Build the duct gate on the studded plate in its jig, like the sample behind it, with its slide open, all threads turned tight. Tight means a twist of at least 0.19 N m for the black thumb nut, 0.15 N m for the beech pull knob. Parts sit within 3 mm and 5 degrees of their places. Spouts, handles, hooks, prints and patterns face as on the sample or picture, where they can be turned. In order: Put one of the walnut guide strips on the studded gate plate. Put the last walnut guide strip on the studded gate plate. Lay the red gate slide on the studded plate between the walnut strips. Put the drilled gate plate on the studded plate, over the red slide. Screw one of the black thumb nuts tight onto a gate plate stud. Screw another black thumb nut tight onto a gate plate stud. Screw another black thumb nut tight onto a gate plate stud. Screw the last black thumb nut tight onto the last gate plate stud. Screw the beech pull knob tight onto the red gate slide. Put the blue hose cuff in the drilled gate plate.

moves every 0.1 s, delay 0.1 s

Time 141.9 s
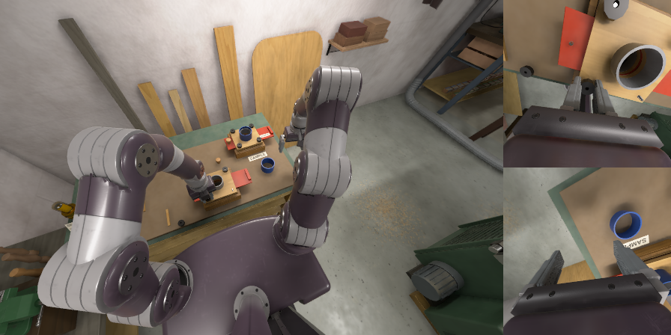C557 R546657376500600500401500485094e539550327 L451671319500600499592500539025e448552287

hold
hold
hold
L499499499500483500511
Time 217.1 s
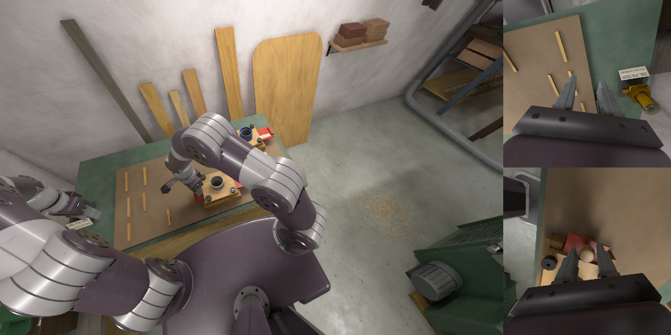C557 R438673330500600501415499552036e479564307 L348659296500600500400500498040e396558270

R502499500500440499500
R501500500501440499500
R501500499501441500500
R501499499500441500500
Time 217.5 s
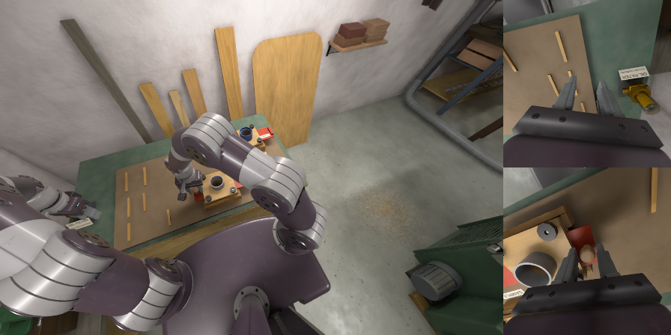C557 R438673330500600501405500468036e479564307 L348659296500600500400500498040e396558270

R502498500500440500500
R502499500501440500500
R501500499501441499500
R501499499501441499500
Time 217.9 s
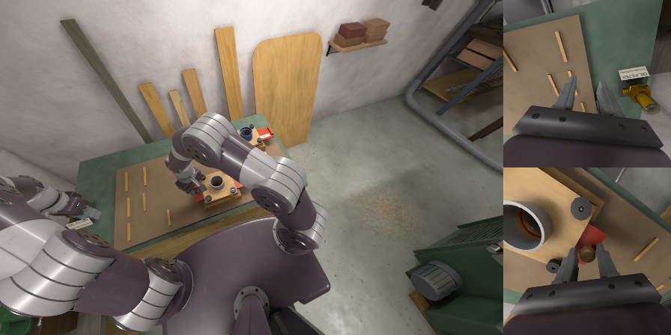C557 R439673330499600501462500408036e479563307 L348659296500600500400500498040e396558270

R501499499501441500500
R501499500501440500500
R502499500501440500500
R501499500500440499500
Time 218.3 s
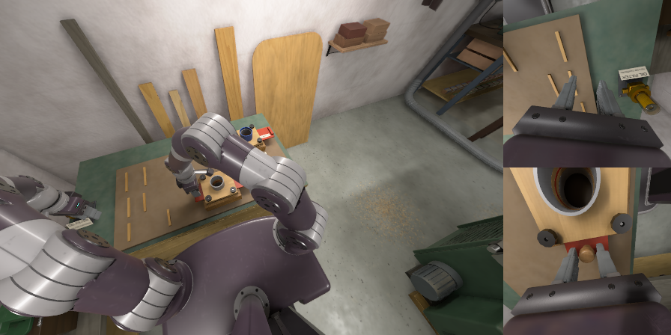C557 R438673330500600501545501411036e479564307 L348659296500600500400500498040e396558270

R501499499501441499500
R501499499501441500500
R502499499501441500500
R502499500500440500500
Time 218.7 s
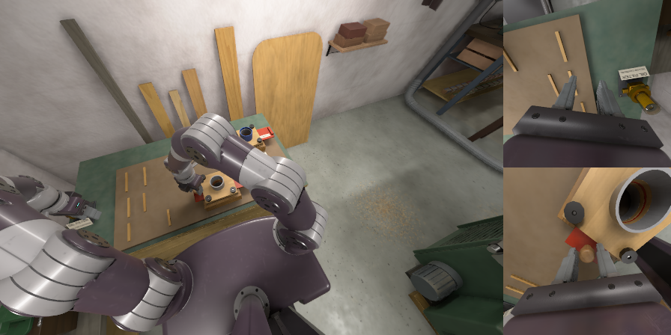C557 R438673329500600501597500476036e479564307 L348659296500600500400500498040e396558270

R501499500500441500500
R501500500501447500500
R501500499501457500500
R501499499500474500500
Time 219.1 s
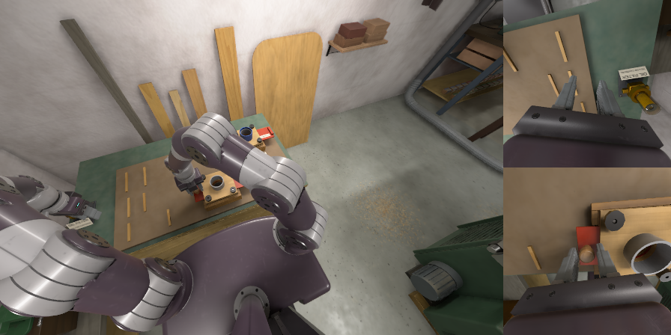C557 R438673330500600501584500555036e479564307 L348659296500600500400500498040e396558270

hold
hold
hold
R501499499500517500464
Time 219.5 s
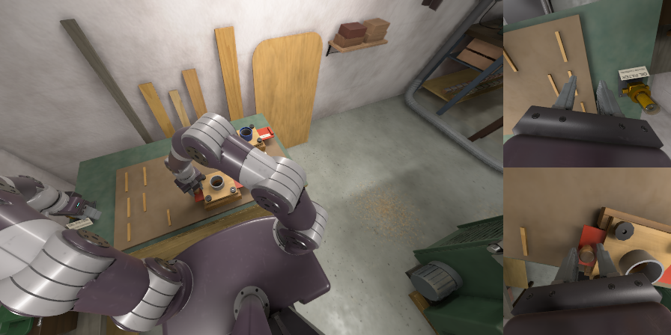C557 R438673330500600501569500573036e479564307 L348659296500600500400500498040e396558270

R501499499500535500500
R501499499500549500500
R502499500500556501500
R502499500500558501500
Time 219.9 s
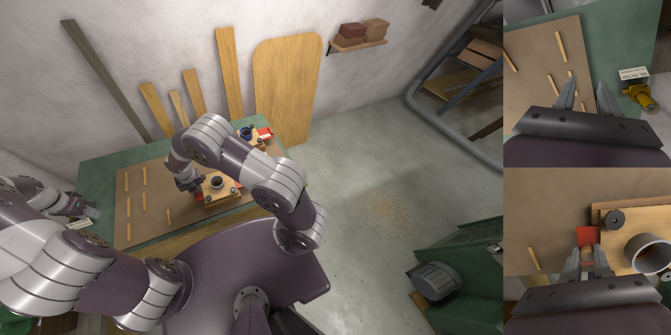C557 R438673330500600501593500538026e479564307 L348659296500600500400500498040e396558270

R502500500499560501500
R501500499499560501500
R501500499499560501500
R500499499500559501500
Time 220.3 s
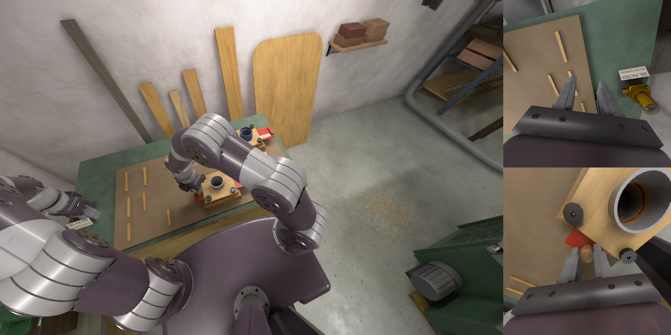C557 R439673330500600501589500455026e479564307 L348659296500600500400500498040e396558270

R500499500500559502500
R501499500500560502500
R501500500499560501500
R501500499499559501500
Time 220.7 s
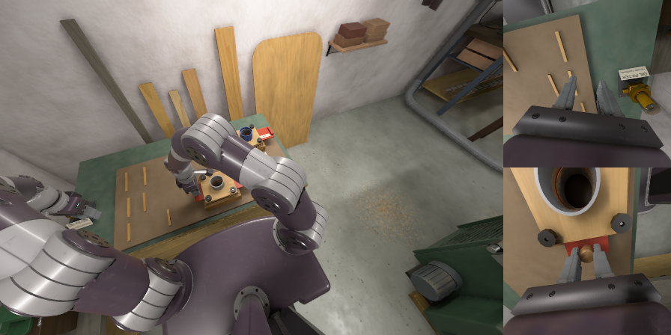C557 R439673330500600501524501403026e479564307 L348659296500600500400500498040e396558270

R501499499500560501500
R501499499500559501500
R501499500500560502500
R501500500500560501500
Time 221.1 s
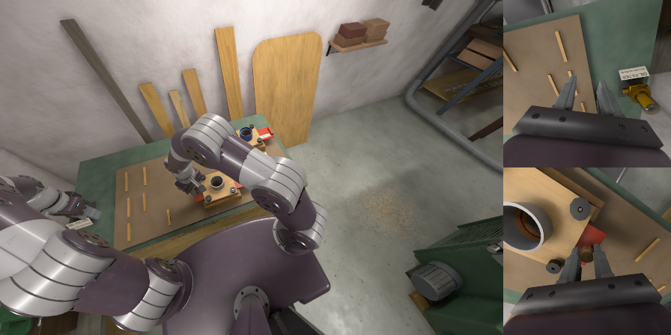C557 R439673329501600501442501418026e479564307 L348659296500600500400500498040e396558270

R501500499500560501500
R501499499500560501500
R501499500500559501500
R501500500500559501500
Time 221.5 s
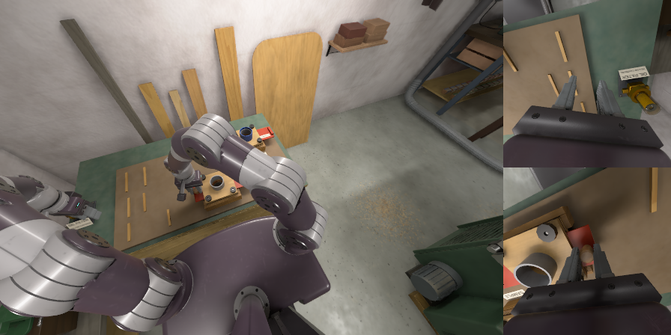C557 R438673330501600501400501491026e479564307 L348659296500600500400500498040e396558270

R501500499500559501500
R501499499500560501500
R501499500500560501500
R501500500500560501500
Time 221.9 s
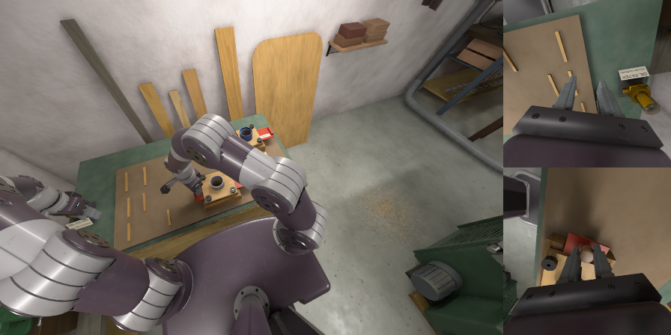C557 R438673330501600501427500569026e479564307 L348659296500600500400500498040e396558270

R501500499500559501500
R501499499500552501500
R501499500500543501500
R501499500500526501500
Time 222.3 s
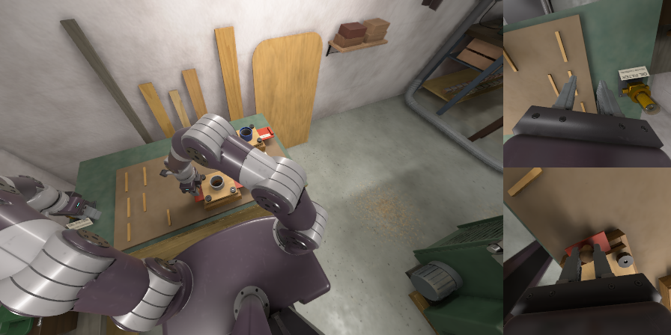C557 R438673330500600501501499600026e479564307 L348659296500600500400500498040e396558270

hold
hold
hold
R501500500501483500510
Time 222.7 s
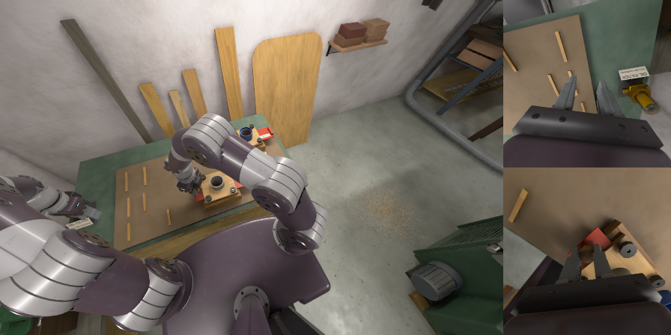C557 R438673330500600501524500597026e479564307 L348659296500600500400500498040e396558270

R501500500501466500500
R501499499500452500500
R502499499500444500500
R502499500501441500500
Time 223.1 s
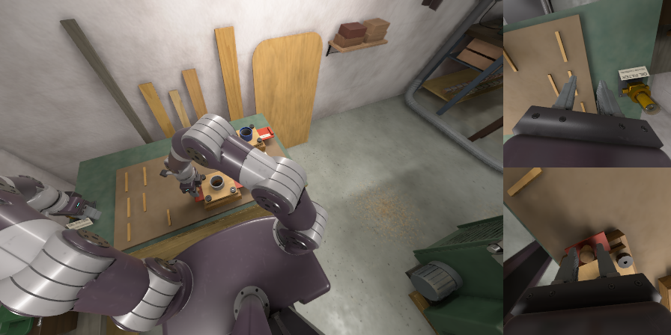C557 R438674330500600501483499598036e479564307 L348659296500600500400500498040e396558270

R502499500501441500500
R501499499500441500500
R501499499500440500500
R501499500501440500500
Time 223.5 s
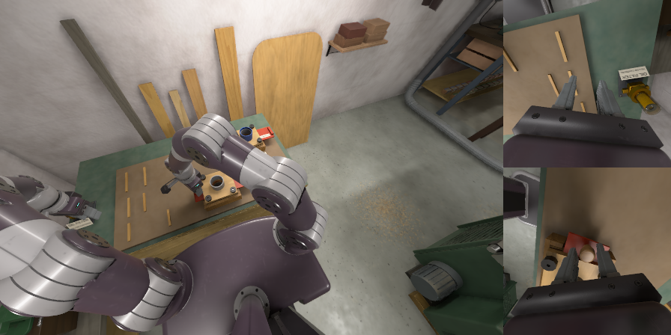C557 R439674330500600501415499552036e479564307 L348659296500600500400500498040e396558270

R501499500501440499500
R501499499501441499500
R501499499500440499500
R502499499500441500500
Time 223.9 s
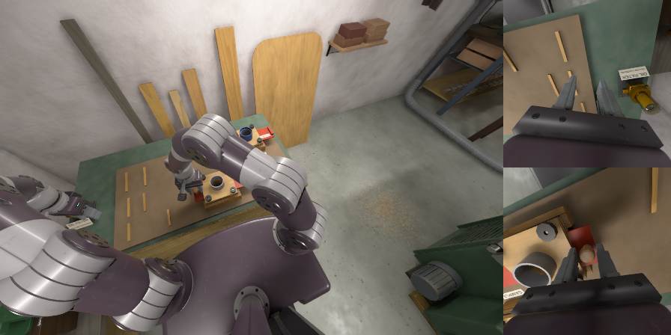C557 R438673330500600501405500468036e479564307 L348659296500600500400500498040e396558270

R501499500500441500500
R501500500501441500500
R501499500501439500500
R502499499501440499500
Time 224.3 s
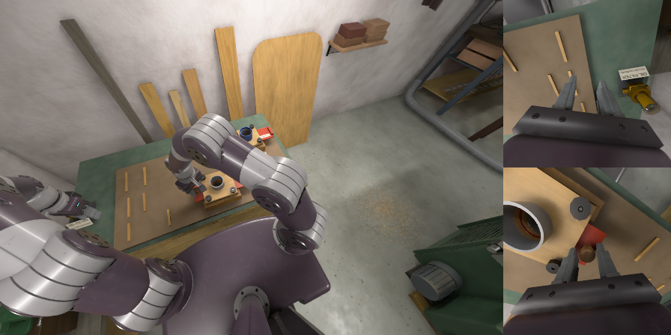C557 R438674330500600501461500408036e479564307 L348659296500600500400500498040e396558270

R501499499501441499500
R501499499501440500500
R501499499500440500500
R502499500500441500500
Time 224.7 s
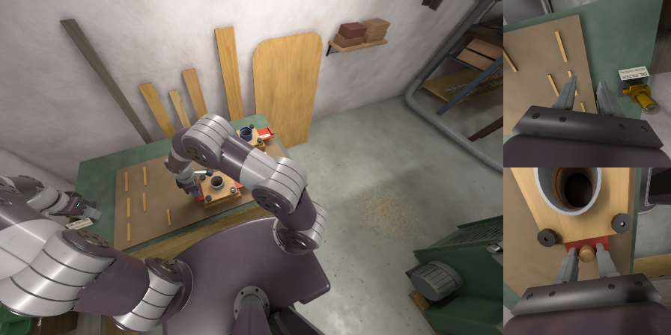C557 R438673330500600501546501411036e479564307 L348659296500600500400500498040e396558270

R501499500501441500500
R501500500501441500500
R501499499501441500500
R501499499501440500500
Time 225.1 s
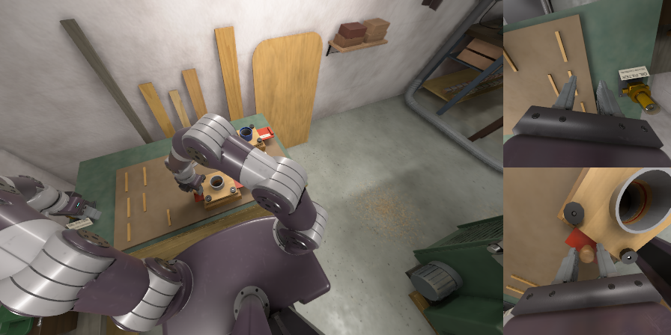C557 R438674330500600501597500476036e479564307 L348659296500600500400500498040e396558270

R502499499501441500500
R502499500501447500500
R501499500500457500500
R501499500500475500500
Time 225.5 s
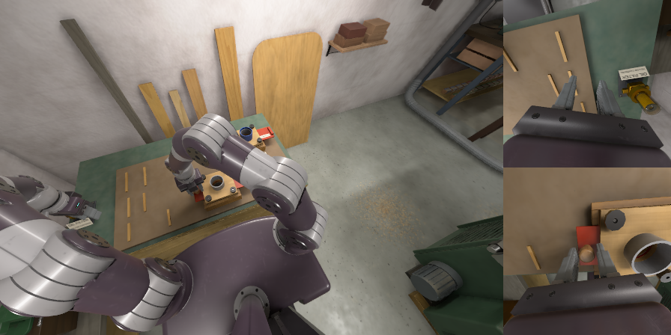C557 R439674330500600501583500555036e479564307 L348659296500600500400500498040e396558270

R501499499500490500500
hold
hold
R501499500500518500464
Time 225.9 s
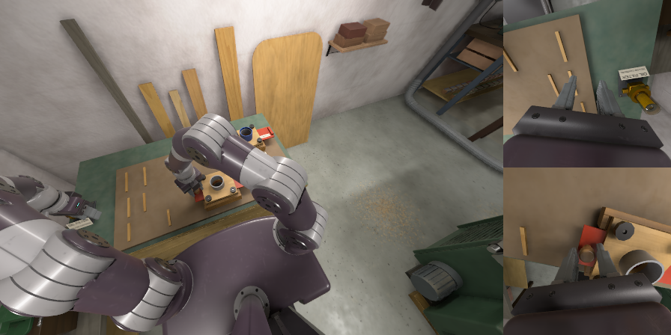C557 R439674329500600501568500573036e479564307 L348659296500600500400500498040e396558270

R501499500500535500500
R501499500500549500500
R501500500500555501500
R501500500500559501500
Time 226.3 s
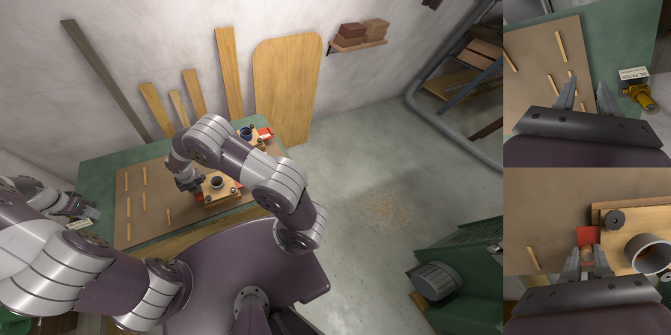C557 R438673330500600501592500538026e479564307 L348659296500600500400500498040e396558270

R501500500499560501500
R501500500499560501500
R501500500500560501500
R501500500500560501500
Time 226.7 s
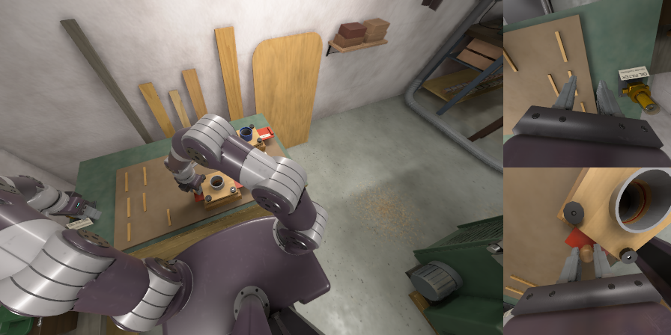C557 R438674330500600501590500456026e479564307 L348659296500600500400500498040e396558270

R501500500500560502500
R501500499500560502500
R501500499500560502500
R501500499499560501500e498498502 Le499502500
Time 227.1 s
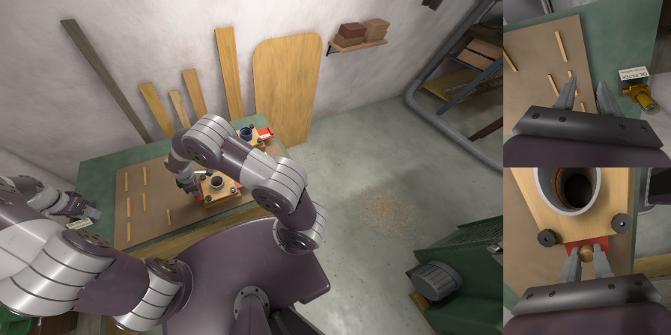C557 R438674330500600501525501403026e479564307 L348659296500600500400500498040e396558270

R501500500499560501500
R501500500500560501500
R502499499500560501500
R501500499500560502500
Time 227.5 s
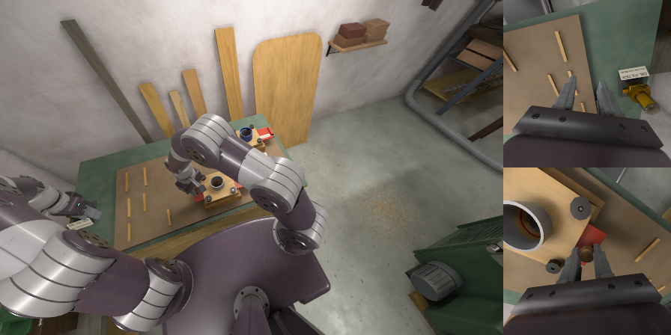C557 R438674330501600501443501418026e478564307 L348660296500600500400500498040e396559270

R501500500500560501500
R501500499500559501500
R501500499500559502500
R501500499500560502500
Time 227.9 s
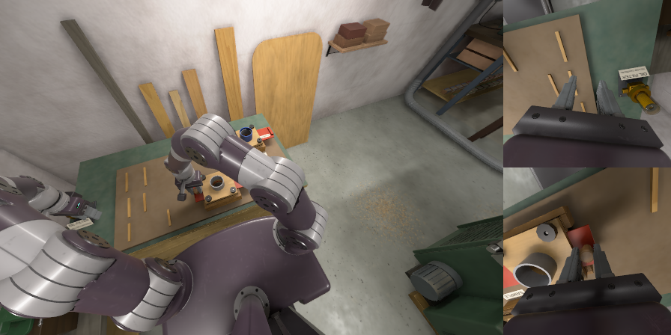C557 R439674330501600501400501490026e478564307 L348660296500600500400500498040e396559270

R501500500500560502500
R501500500500560502500
R501500500500560502500
R501500500500559502500
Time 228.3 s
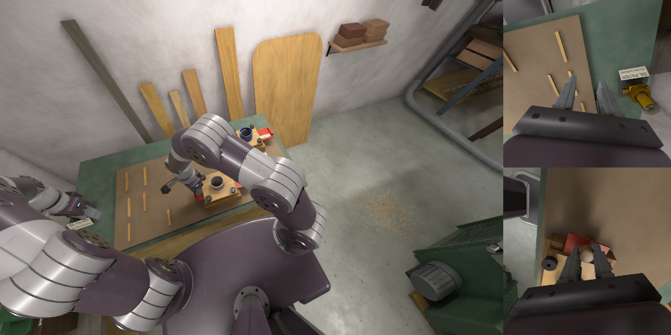C557 R439674330501600501428500569026e479564307 L348660296500600500400500498040e396559270

R500500500500559501500
R500500499500553501500
R501500499500543501500
R501500500501526501500
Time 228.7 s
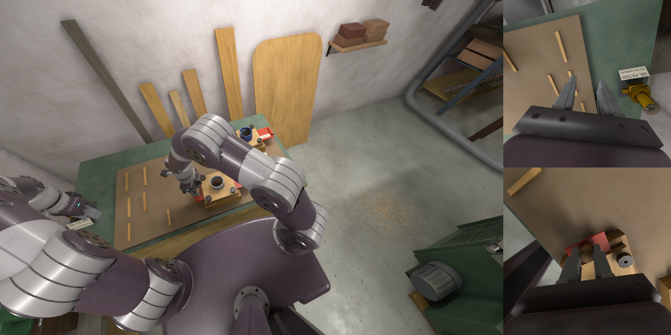C557 R438674330501600500501500600026e478564307 L348660296500600500400500498040e396559270

hold
hold
R501500500500500501500
hold
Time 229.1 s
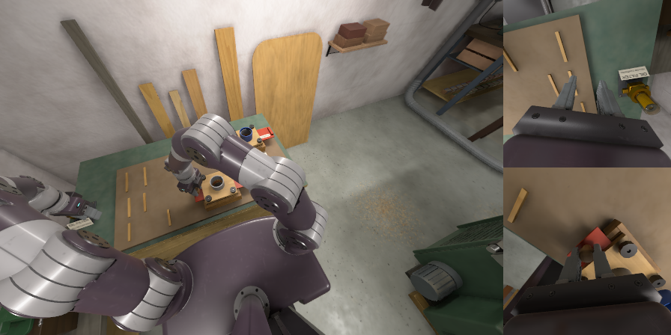C557 R439674330500600501524499597026e479564307 L348660296500600500400500498040e396559270

hold
R501499499501480501510
R501499499501460500500
R501500500501447500500
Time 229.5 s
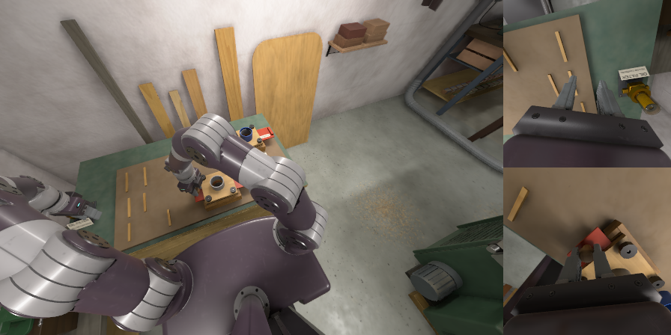C557 R439674330500600500516500599031e479564307 L348660296500600500400500498040e396559270

R501499500501441500500
R501499500501439500500
R501499499500438500500
R501499499500437500500
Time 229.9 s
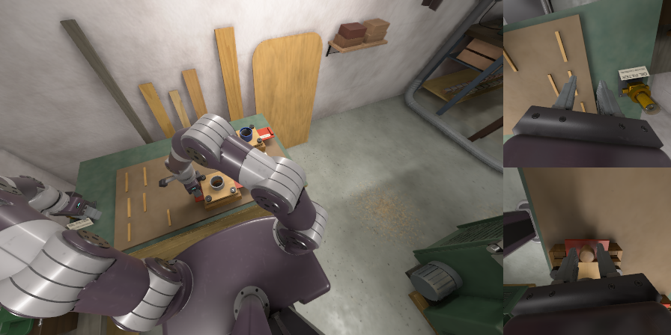C557 R439674330500600501439499579036e479564307 L348660296500600500400500498040e396559270

R501499500500438500500
R501499500501438500500
R501499499501437499500
R501499499501437499500
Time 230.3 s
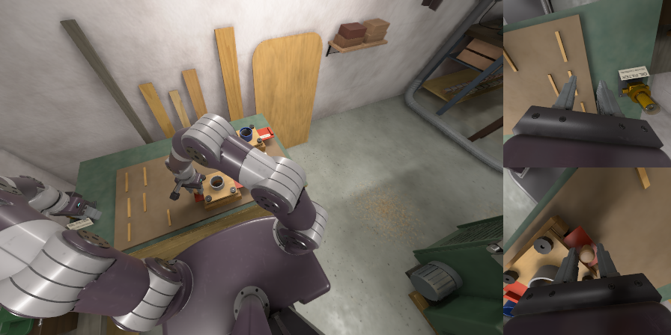C557 R438674330499600501400499501036e479564307 L348660296500600500400500498040e396559270

R502500499500439499500
R502499500500444500500
R501499500500452500500
R501499500501471500500
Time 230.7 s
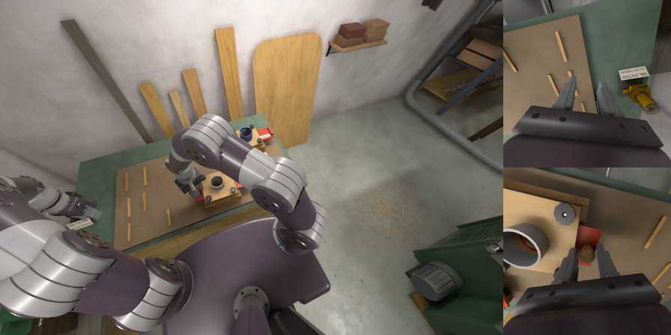C557 R439674330500600501435500424036e479564307 L348660296500600500400500498040e396559270

hold
R501499499
hold
R501499499500503500464
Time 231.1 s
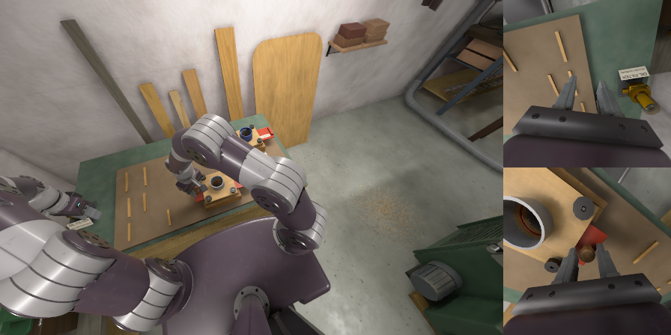C557 R438674330500600501456501410036e479564307 L348660296500600500400500498040e396559270

R502499500499519500500
R502499500499537501500
R501499499500552501500
R501500499500559501500
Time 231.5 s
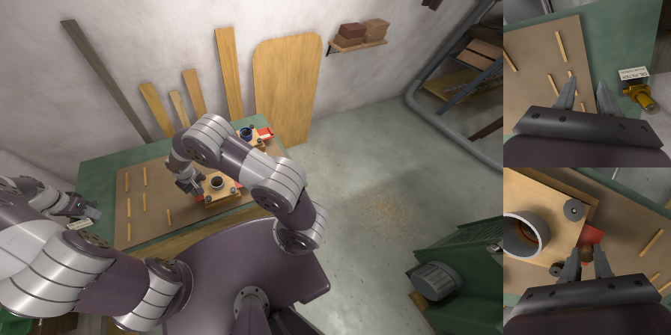C557 R439674330500600501434501424026e479564307 L348660296500600500400500498040e396559270

R501500499499562501500
R501500500499562501500
R501500500499562502500
R501499499499561502500
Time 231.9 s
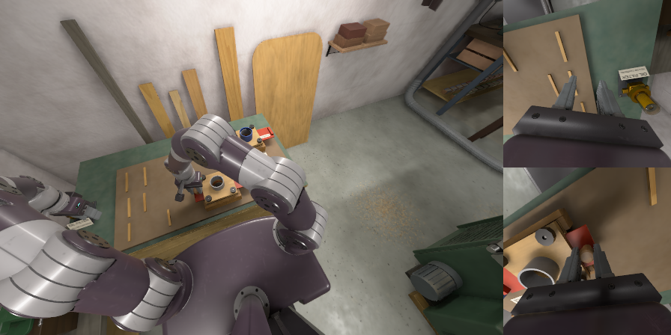C557 R439674330501600501400501500026e479565307 L348660296500600500400500498040e396559270

R501499499500482499500
hold
R501499501
hold
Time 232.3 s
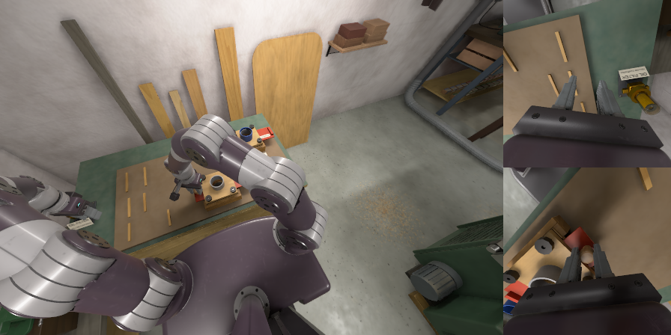C557 R439674330501600501400501506026e478565307 L348659296500600500400500498040e396559270

hold
R501499500501509500500
R502499499501517500500
R502499499501513500500
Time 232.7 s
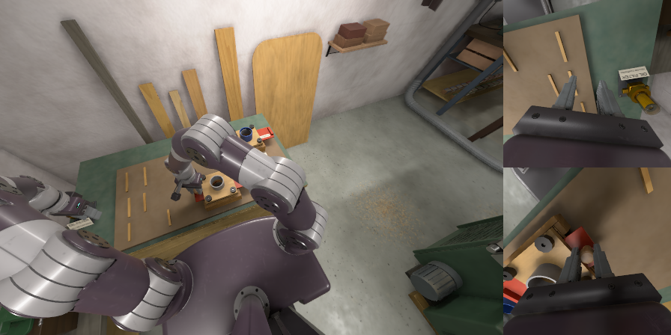C557 R439674330501600501401501510026e479565307 L348660296500600500400500498040e396559270

hold
hold
R502499499500501499500
hold
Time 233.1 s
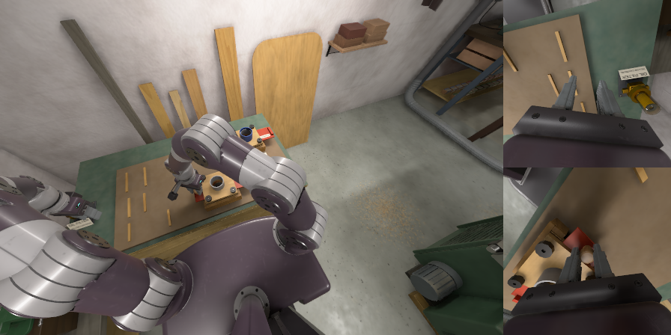C557 R439674329500600501402500521026e479564307 L348660296500600500400500498040e396559270

hold
R501499500500507500500
R501499499500513500500
R501499499500510500500
